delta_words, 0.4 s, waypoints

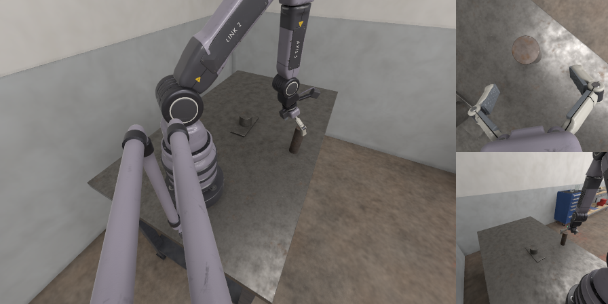R 247 427 571, 39 90 18, 40 0 -91, 92. Camera 570, 0 70 71, 100 0 0

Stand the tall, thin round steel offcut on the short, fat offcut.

R right 39 down 54 away 20 tipaway 0 close 19
